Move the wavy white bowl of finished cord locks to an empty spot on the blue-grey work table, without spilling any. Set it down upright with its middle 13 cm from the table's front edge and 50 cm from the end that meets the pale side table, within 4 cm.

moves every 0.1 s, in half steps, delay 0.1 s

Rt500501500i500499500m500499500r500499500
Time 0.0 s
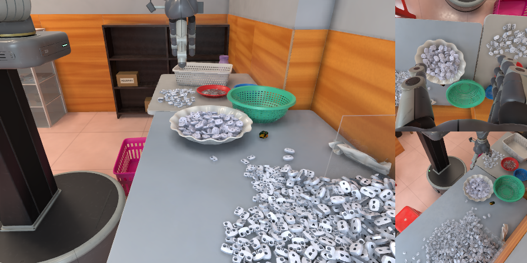C528 R489536453500600500498500600152t500408676i530590678m500590678r470590678e406415437

R502502503497500500500t500509500i500491500m500491500r500491500
R507504505494498499500t500512500i500488500m500488500r500488500
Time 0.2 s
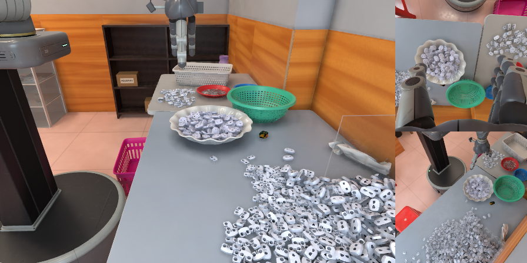C528 R489536453500600500498500600152t500408676i530589678m500589678r470589678e406415437

R510510510492498499500t500511499i500489499m500489499r500489499
R516518513486496498500t500508499i500490499m500490499r500490499
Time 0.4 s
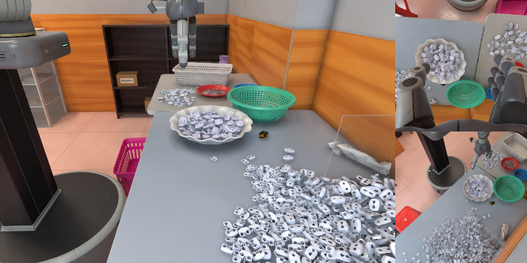C528 R490537454500600497497503600139t500417677i530580679m500580679r470580679e407416438

R520524515480496498500t500507500i500489500m500489500r500489500
R521528519480496498500t500506500i500488500m500488500r500488500
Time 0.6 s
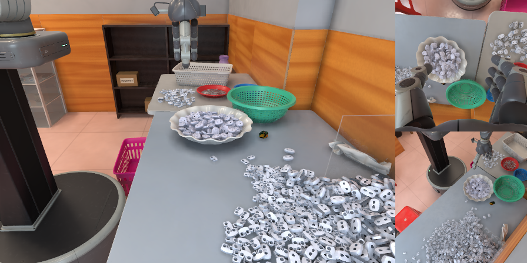C528 R492539455501600491495509600129t500422676i530574678m500574678r470574678e410417440

R522528518480496498500t500507500i500488500m500488500r500488500
R521528517479494496500t500507500i500488500m500488500r500488500
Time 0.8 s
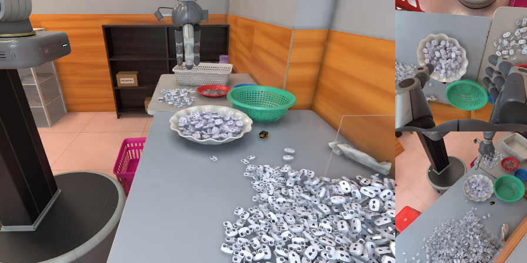C528 R494542457502599484494516599118t500425676i530566678m500566678r470566678e413419444

R518530516479494496500t500508499i500495500m500495500r500495500
R517530515480496498500t500509499i500495500m500495500r500495500
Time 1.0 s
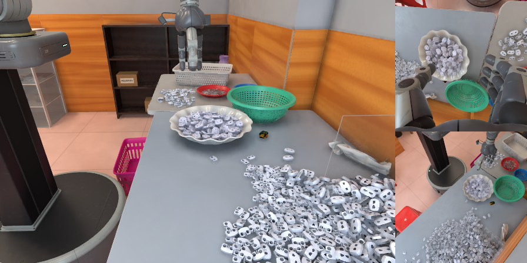C528 R496546459503597477492524597107t500429676i530559678m500559678r470559678e417421448

R517530512480496498500t500510499i500497500m500497500r500497500
R516530510479496496500t500504500i500499500m500499500r500499500
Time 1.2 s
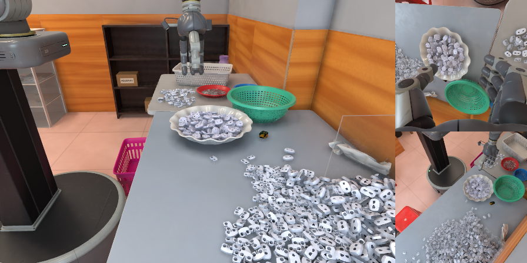C528 R498549460504595470491531595100t500434676i530558678m500558678r470558678e420424452

R513528510479496496500t500506501i500494500m500494500r500494500
R511526507480494498500t500503500i500499500m500499500r500499500
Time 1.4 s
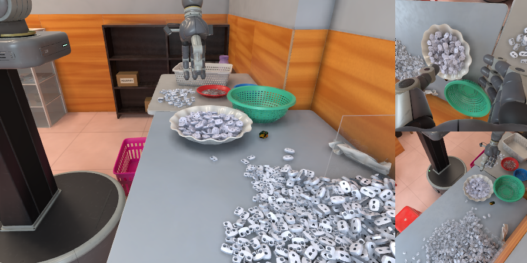C528 R500552461506592462490538592096t500437676i530557678m500557678r470557678e424427456

R509526505480494498500t500505500i500498500m500498500r500498500
R509524505480496498500t500515499i500494500m500494500r500494500
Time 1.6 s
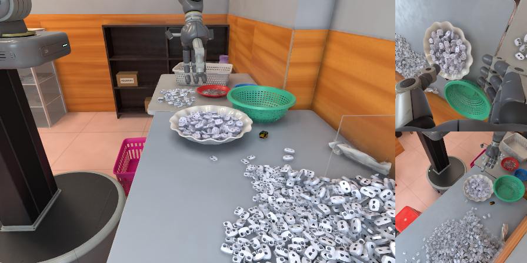C528 R501555462507589456488545589091t500440676i530554678m500554678r470554678e426429461

R508522507480496498500t500502500i500501500m500501500r500501500
R507522505480494498500
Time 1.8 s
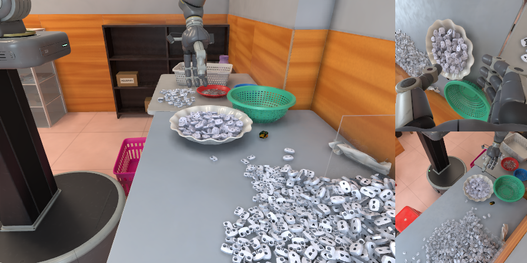C528 R502558462508586450488551585082t500446676i530552678m500552678r470552678e428432465

R505520503480494498500
R504516502483496498500
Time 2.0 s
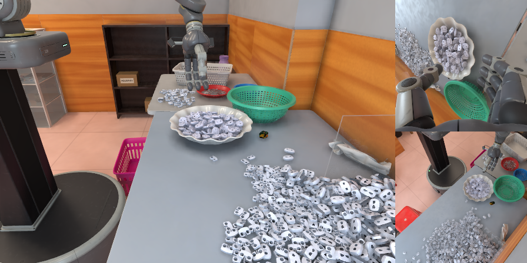C528 R503560462510582444486557581086t500444676i530554678m500554678r470554678e430435469

R502514503486498498500
R503510500488498497500
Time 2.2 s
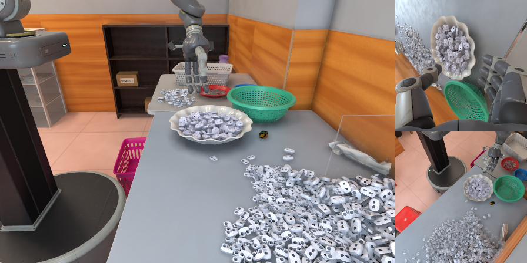C528 R504561462512578439486562577088t500443676i530555678m500555678r470555678e432438473

R501508502492498499500
R500504500494498499500
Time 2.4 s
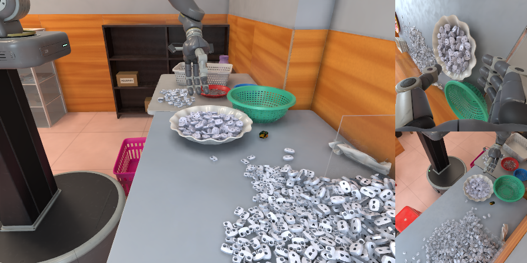C528 R504563463513576436486566574089t500443676i530555678m500555678r470555678e432440476

hold
hold
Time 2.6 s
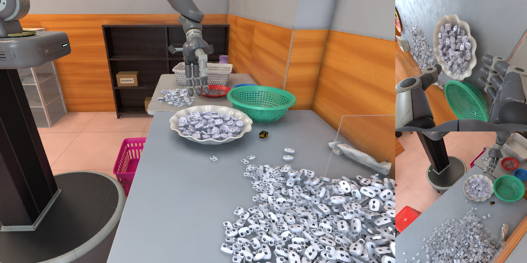C528 R504563463513574435485567573089t500443676i530555678m500555678r470555678e433441477

Rt500501500i500499500m500499500r500499500
R501504502t500505500i500495500m500495500r500495500
R500508503497500500500
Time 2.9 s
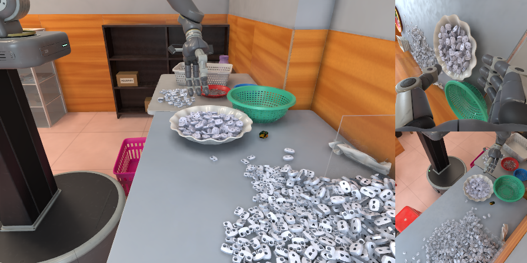C528 R504563462513574434485567573089t500443676i530555678m500555678r470555678e433441477

R500510503t500505500i500495500m500495500r500495500
R501510502t500505500i500495500m500495500r500495500
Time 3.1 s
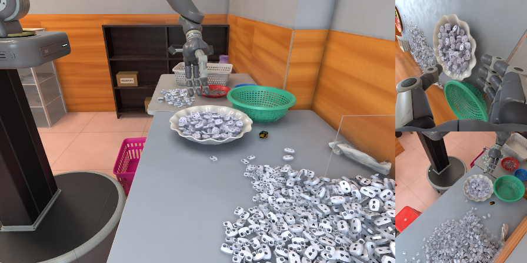C528 R504564463513574434486567572083t500446676i530552678m500552678r470552678e433442478

R502512499499500498500t500505500i500495500m500495500r500495500
R502514499497500500500t500505500i500495500m500495500r500495500
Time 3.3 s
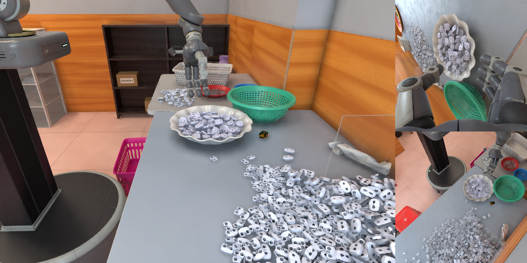C528 R504565463513574433486568572078t500448676i530549678m500549678r470549678e434443479

R502518499t500505500i500495500m500495500r500495500
R502518499497500500500t500505500i500495500m500495500r500495500
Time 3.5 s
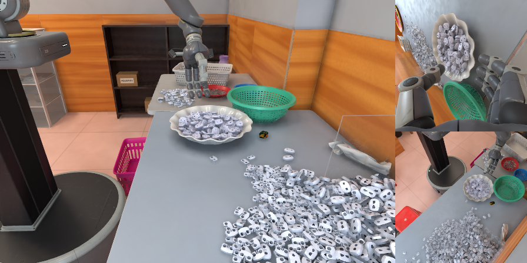C528 R504566463513573433486569571072t500451676i530546678m500546678r470546678e434444479

R502518496t500505500i500495500m500495500r500495500
R500518497t500505500i500495500m500495500r500495500
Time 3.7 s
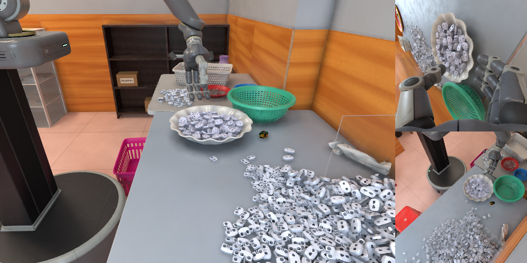C528 R504569463513572432486569571067t500453676i530544678m500544678r470544678e435446480

R500520497497500500500t500505500i500495500m500495500r500495500
R502520496t500505500i500495500m500495500r500495500
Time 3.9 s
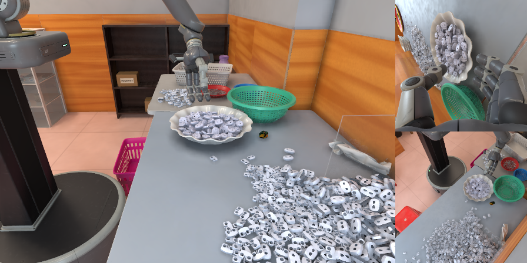C528 R504571462513572432486570570061t500456676i530541678m500541678r470541678e436447481

R502520496t500505500i500495500m500495500r500495500
R501520494t500505500i500495500m500495500r500495500
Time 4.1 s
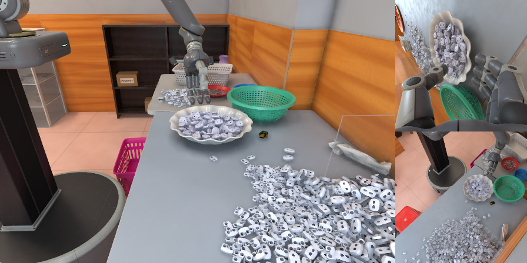C528 R505573462513571431486570570056t500459676i530538678m500538678r470538678e437449481

R501520494t500505500i500495500m500495500r500495500
R502518493t500505500i500495500m500495500r500495500
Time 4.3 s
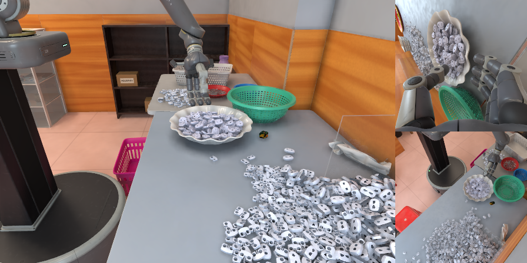C528 R505575461513571431486570570051t500461676i530535678m500535678r470535678e438451482

R503518490t500505500i500495500m500495500r500495500
R501518489499500498500t500506500i500495500m500495500r500495500e508512494
